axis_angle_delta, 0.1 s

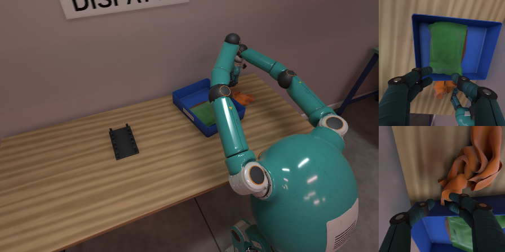R 722 -211 111, 17 8 -98, -98 8 -16, 27, tips 0 -22 146, 12 21 147, -12 22 147. L 585 -43 260, 11 0 -99, 99 6 11, 36, tips 0 27 146, 12 -26 147, -12 -26 147. Base. Camera -184 634 977, 59 -36 -72, -52 -86 1

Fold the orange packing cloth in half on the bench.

right position: 0.3 0.9 -1.5; rotation: 1.00 -0.02 0.02 0.4; thumb: 0.0 0.0 0.0; index: 0.0 0.0 0.0; middle: 0.0 0.0 0.0
left gripper: 3.6; thumb: 0.0 0.0 0.0; index: 0.0 0.0 0.0; middle: 0.0 0.0 0.0
base: 0.0 0.0 0.0
